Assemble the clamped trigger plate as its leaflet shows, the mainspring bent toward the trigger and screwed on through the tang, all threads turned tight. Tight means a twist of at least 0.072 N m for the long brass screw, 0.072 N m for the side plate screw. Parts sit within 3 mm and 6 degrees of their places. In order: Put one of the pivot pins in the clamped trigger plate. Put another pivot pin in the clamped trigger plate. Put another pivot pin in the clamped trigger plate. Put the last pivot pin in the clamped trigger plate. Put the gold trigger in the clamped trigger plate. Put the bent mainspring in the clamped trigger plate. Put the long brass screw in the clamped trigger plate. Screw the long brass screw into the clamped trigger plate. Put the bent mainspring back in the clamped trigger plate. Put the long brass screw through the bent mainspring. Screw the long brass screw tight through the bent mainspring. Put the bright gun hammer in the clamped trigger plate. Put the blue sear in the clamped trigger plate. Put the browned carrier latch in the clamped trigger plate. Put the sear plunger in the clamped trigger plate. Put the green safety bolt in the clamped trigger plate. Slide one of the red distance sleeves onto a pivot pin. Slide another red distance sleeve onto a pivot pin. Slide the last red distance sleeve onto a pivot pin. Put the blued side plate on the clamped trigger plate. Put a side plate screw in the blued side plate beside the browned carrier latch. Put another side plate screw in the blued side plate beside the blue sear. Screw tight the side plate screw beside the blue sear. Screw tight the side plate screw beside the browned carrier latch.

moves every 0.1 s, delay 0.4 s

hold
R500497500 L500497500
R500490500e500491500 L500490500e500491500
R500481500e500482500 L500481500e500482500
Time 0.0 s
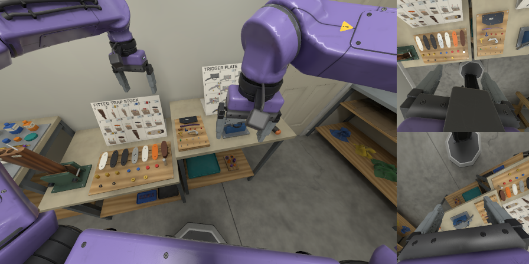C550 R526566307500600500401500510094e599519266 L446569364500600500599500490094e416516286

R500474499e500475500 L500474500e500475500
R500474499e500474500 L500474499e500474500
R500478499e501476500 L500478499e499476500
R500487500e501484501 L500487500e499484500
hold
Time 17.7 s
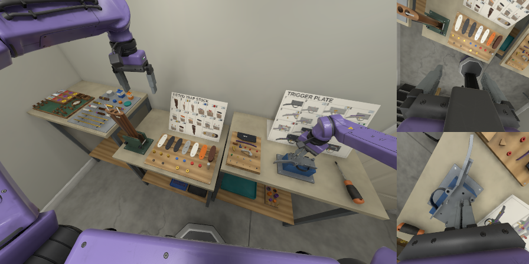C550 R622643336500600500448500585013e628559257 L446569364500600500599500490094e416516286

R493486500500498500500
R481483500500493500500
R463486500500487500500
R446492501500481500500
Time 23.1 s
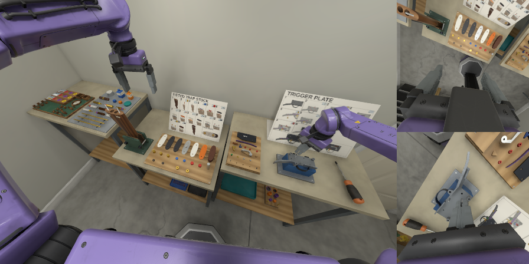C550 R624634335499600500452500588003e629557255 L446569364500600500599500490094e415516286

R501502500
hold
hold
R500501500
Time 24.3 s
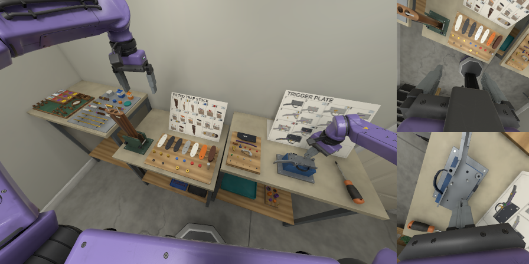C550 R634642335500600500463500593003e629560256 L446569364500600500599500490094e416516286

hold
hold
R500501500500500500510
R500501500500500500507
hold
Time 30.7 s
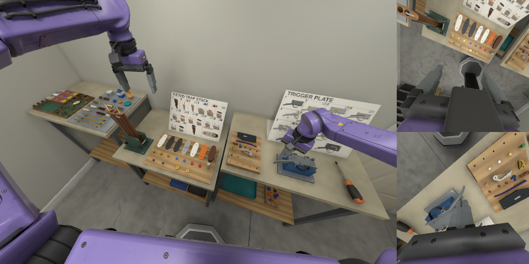C550 R606632331499600500434499575003e629555253 L446568364500600500599500490094e416516286

R543520493499514499500
R528523496500509499500
R514517498
hold
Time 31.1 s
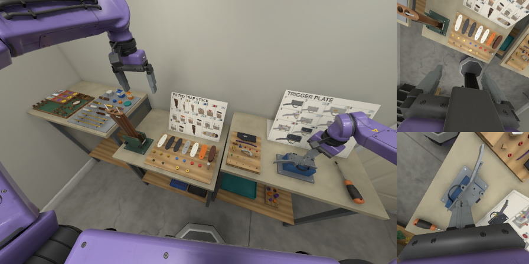C550 R630634327499600500456500590003e632560245 L446568364500600500599500490094e416516286

hold
hold
R500501500
R501502500
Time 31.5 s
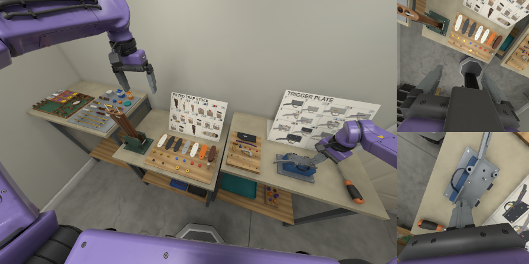C550 R637640326500600500463500593003e632562245 L446568364500600500599500490094e416516286

R501503500
R500504500
R499506500
R499506500
R500504500
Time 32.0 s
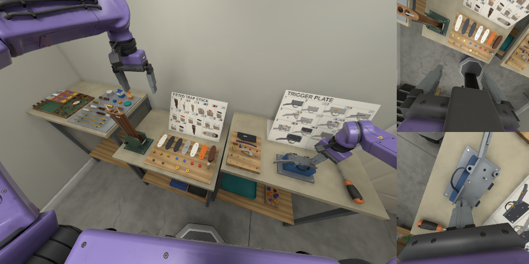C550 R637641326500600500463500593003e632562246 L446568364500600500599500490094e416516286

R500502500
hold
hold
R500501500500500500510
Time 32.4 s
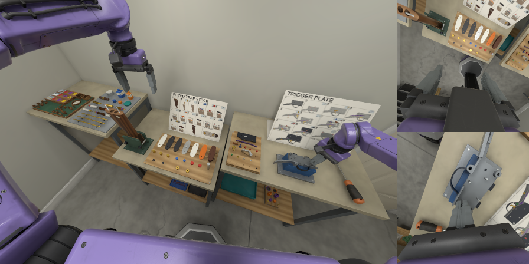C550 R637643326500600500463500593003e632562246 L446568364500600500599500490094e416516286

R500501500500500500507
hold
hold
R500498501
R500492500
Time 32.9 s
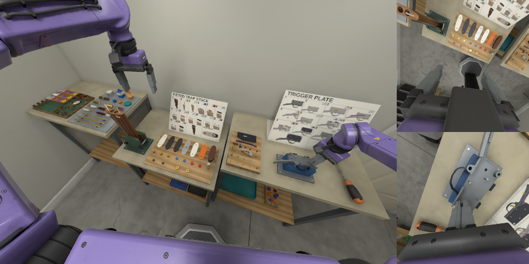C550 R637643326500600500463500593010e632562246 L446568364500600500599500490094e416516286

R494486502500502500500
R484481506500503500500
R469483511500506500500
R453489517500508500500
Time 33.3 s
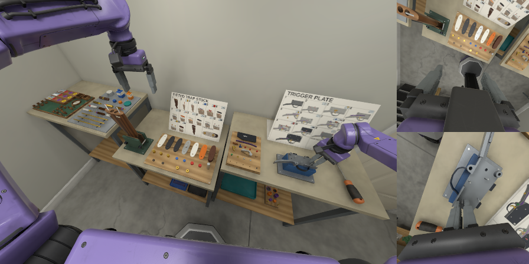C550 R637642326500600500463500593010e632562246 L446569364500600500599500490094e416516286

R442496522500511500533
R435502524500512500500
R433505525500512500500
R432508524500512501500
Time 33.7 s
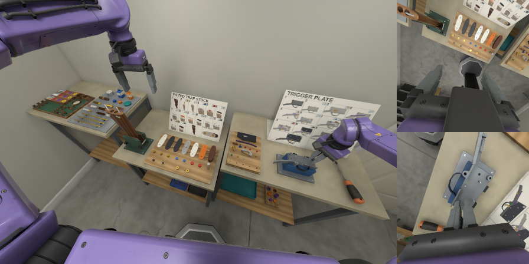C550 R630637329500600500467500595010e631559249 L446568364500600500599500490094e416516286

R433510524501512501500e479497542
R433512524501512501500
R433514525501512501500
R433515525500512501500
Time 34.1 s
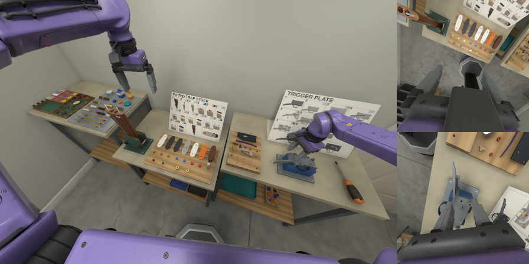C550 R608637337501600500481501598043e626554262 L446569364500600500599500490094e416516286

R434516525500512501500
R435518524501512500500
R439519522501511500500
R446519520501510500500
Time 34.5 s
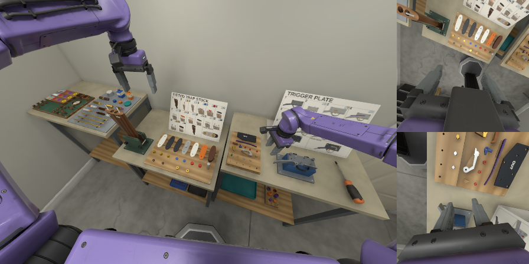C550 R585642346500600500496500600043e616555278 L446569364500600500599500490094e416516286

R458519516501508501500
R469519512501506501500
R481516508501504501500
hold
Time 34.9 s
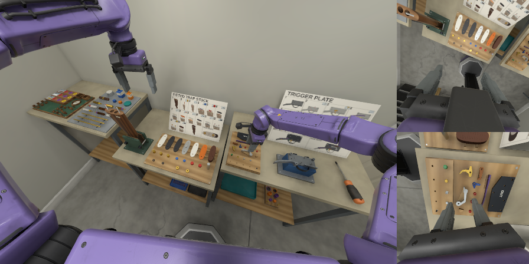C550 R563648354501600499509501600043e603558291 L446569364500600500599500490094e416516286

R497504501
hold
hold
hold
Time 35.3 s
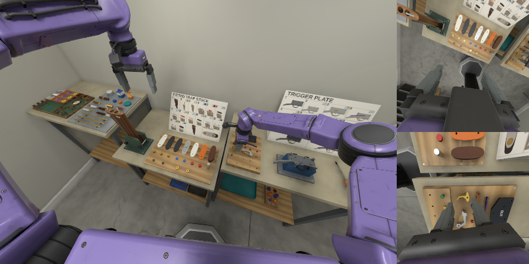C550 R553655358500600500517500599043e596562296 L446569364500600500599500490094e416516286

R500506500
R500512500
R500516500
R500514500
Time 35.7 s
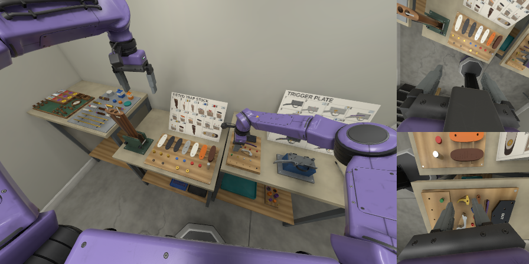C550 R552655358500600500517500599043e596563296 L446569364500600500599500490094e416516286

R500509500
hold
R500501500
R500500500500500500460
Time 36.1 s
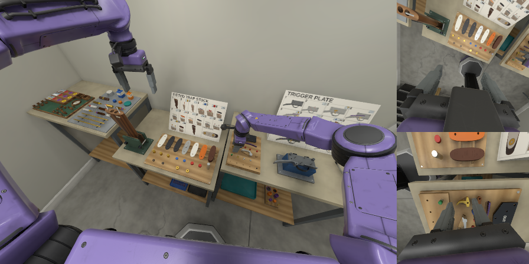C550 R552659358500600500517500599043e595565297 L446569364500600500599500490094e416516286

R500500500500500500460
R500500500500500500467
hold
hold
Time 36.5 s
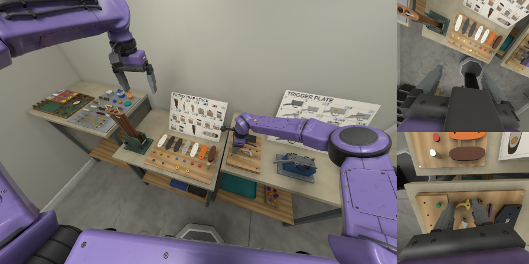C550 R552660358500600500517500599033e595566297 L446569364500600500599500490094e416516286

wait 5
R500495500
R501489499
R507479497
R516471492
R531467485
R545467478
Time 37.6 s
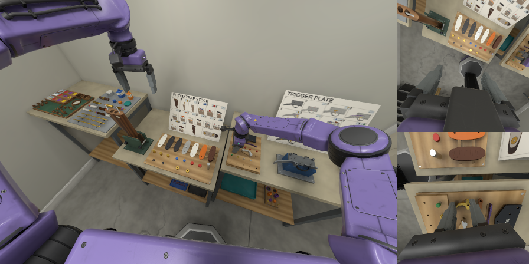C550 R552659358500600500517500599033e595565297 L446569364500600500599500490094e416516286

R556471473
R562475471499501500500
R564480469
R565484469
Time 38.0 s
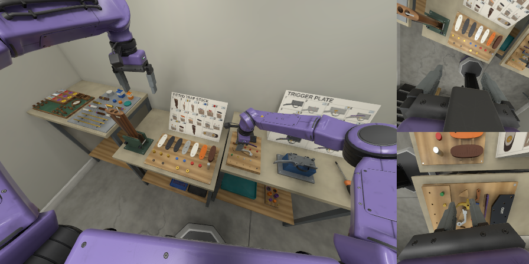C550 R561648354500600501517499599033e604558290 L446569364500600500599500490094e416516286

R566487468
R566489468
R566492468
R565495469
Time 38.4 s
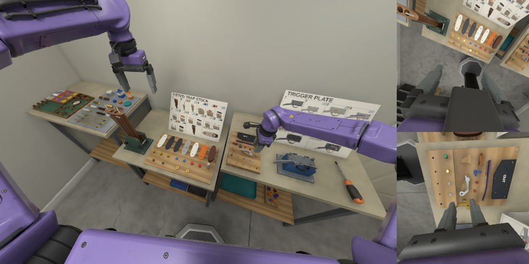C550 R583641343499600501518500598033e619554274 L446569364500600500599500490094e416516286

R560498471
R552502475
R540507481
R529511487
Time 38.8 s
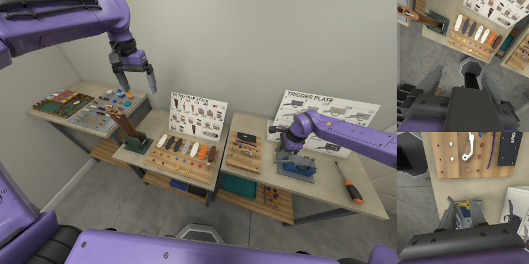C550 R606637332499600501518500598033e629557255 L446569364500600500599500490094e416516286

R517509492
hold
hold
hold
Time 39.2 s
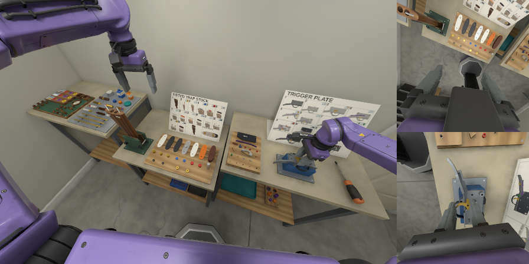C550 R620638326499600500518500598033e632562245 L446569364500600500599500490094e415516286

hold
R500501500
hold
R500503500
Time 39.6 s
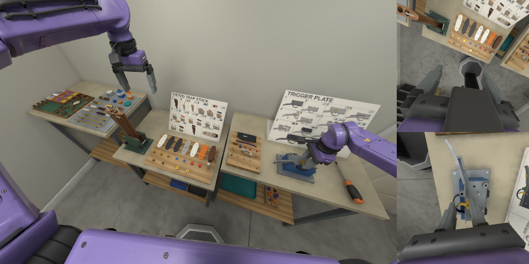C550 R623640324500600500518500598033e633563244 L446569364500600500599500490094e416516286

R499504500
R499506500
R500506500
R500505500
hold
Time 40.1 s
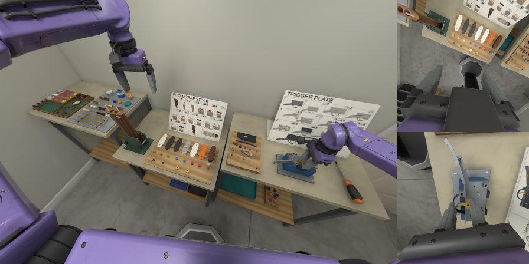C550 R623641324500600500518500598033e633563244 L446569364500600500599500490094e416516286

hold
hold
R500501500
R500502500
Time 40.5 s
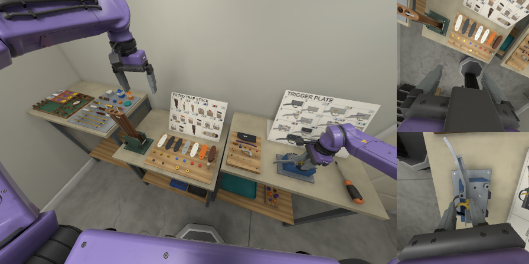C550 R623643324500600500518500598033e632563244 L446569364500600500599500490094e416516286

hold
R500501500500500500517
hold
hold
hold
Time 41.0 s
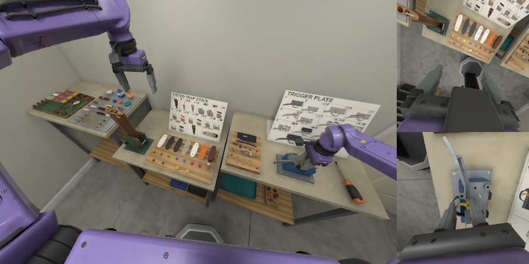C550 R623643324500600500518500598034e632563245 L446569364500600500599500490094e416516286

R500499500
R500494500
R499487501500501500500
R492480507500503500500
R483479516500505500500
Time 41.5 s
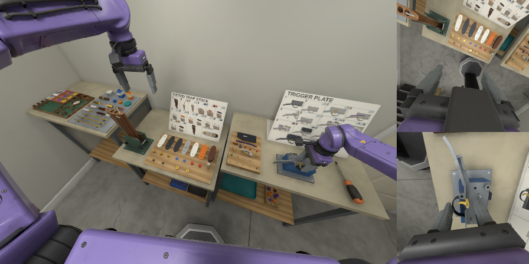C550 R623644324500600500518500598050e632563245 L446569364500600500599500490094e416516286

R470487530500509499500
R459499541500512499461
R451511548500514500500
R448519551501515501500
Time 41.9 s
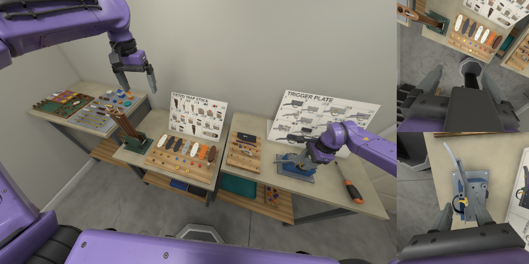C550 R620638326500600500521500598050e632561246 L446569364500600500599500490094e415516286

R448525550501515501500
R450527548501514500500
R455528543501513500500
R461528537501511500500
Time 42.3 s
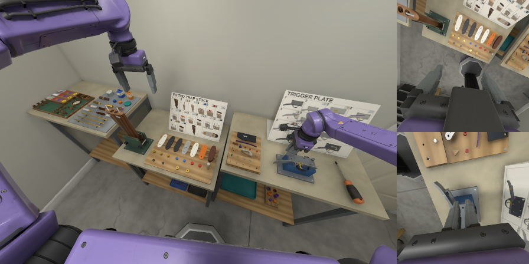C550 R606640341501600499535500594011e624555265 L446569364500600500599500490094e416516286

R471526528501509501500
R480523520501506501500
R490515511
R496507505
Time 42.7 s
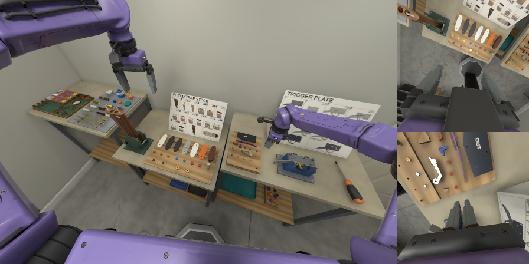C550 R588650358501600499551501586011e611559284 L446569364500600500599500490094e416516286

hold
R500500500
R500500500
R500501500
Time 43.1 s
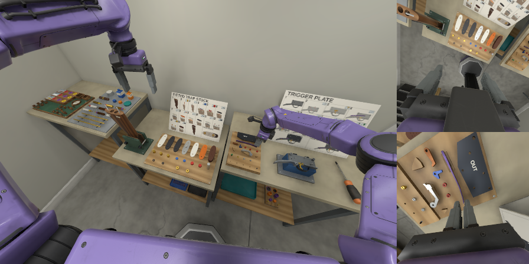C550 R584655362500600500554501584011e606564290 L446569364500600500599500490094e416516286

R500506500
R500512500
R500515500
R500514500
R500509501
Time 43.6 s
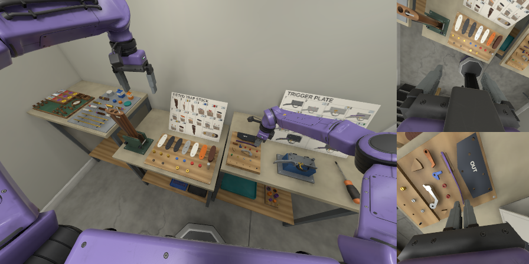C550 R584656362500600500554500584011e606564290 L446569364500600500599500490094e416516286

hold
hold
R500499499500500500489
hold
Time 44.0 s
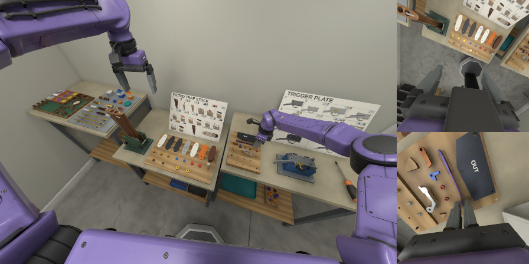C550 R584660363500600500554500584011e605567291 L446569364500600500599500490094e416516286

hold
R500500500
hold
hold
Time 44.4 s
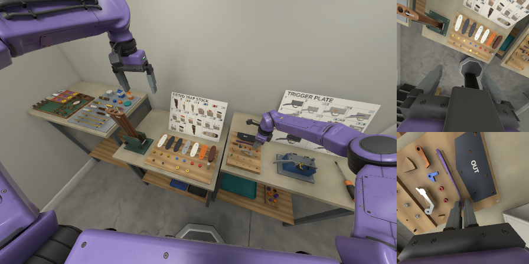C550 R584661363500600500554500584002e605567291 L446569364500600500599500490094e416516286

R500491500
R501482499
R508473494501499500500
R517469487500497500500
R531466476500494500500
R543465467500492500500
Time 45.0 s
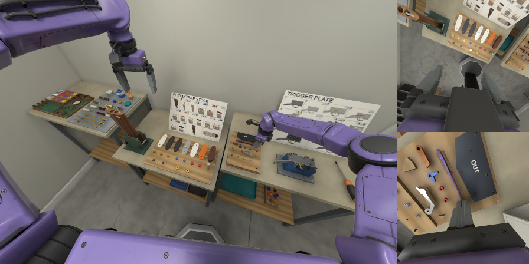C550 R584658362500600500554500584002e605566290 L446569364500600500599500490094e416516286

R552468459500490500500
R556471456499490500500
R558475454499489500500
R558479455499489500500
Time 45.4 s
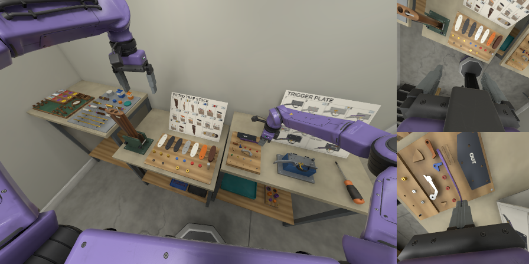C550 R591649357500600500550500586002e614558281 L446569364500600500599500490094e416516286

R554485457499489500500
R548491462499491500500
R537501471499493500500
R526508479499495500500
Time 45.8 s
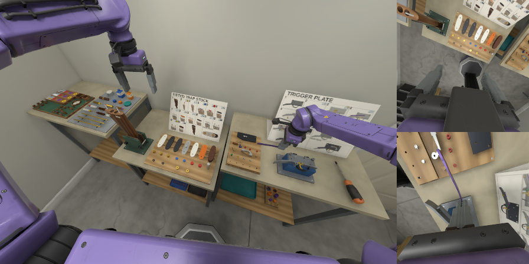C550 R613638340500600501538499593002e626556261 L446569364500600500599500490094e416516286

R515509489
R507505495
hold
hold
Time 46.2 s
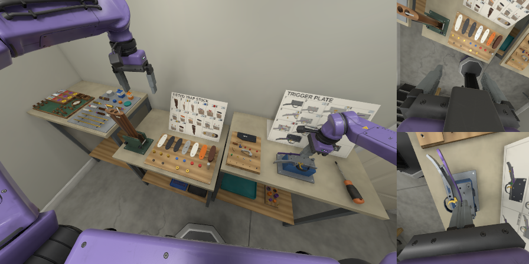C550 R626636330499600501529499596002e631560248 L446569364500600500599500490094e415516286

hold
R500503501
R500506502
R500508502
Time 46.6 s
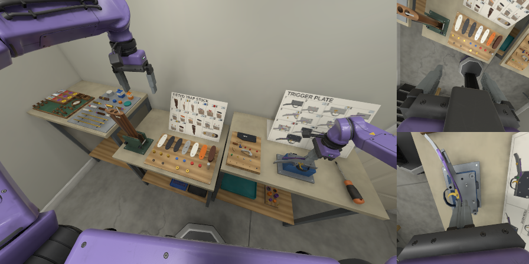C550 R629638328500600500528500596002e632561247 L446569364500600500599500490094e416516286

R500508501
R499507499
R499506498
R500505499
